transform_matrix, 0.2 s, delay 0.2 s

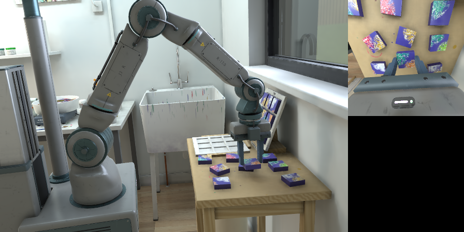R 534 -11 54, 0 0 -100, 100 -7 0, 47. Camera 202 -848 434, 12 96 -25, 99 -14 -8
matrix: 0.066 0.998 0.003 0.534 0.998 -0.066 -0.002 -0.011 -0.002 0.003 -1.000 0.054; gripper: 0.047

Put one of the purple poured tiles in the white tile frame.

matrix: 0.092 0.996 0.002 0.522 0.996 -0.092 -0.002 0.089 -0.002 0.002 -1.000 0.061; gripper: 0.042
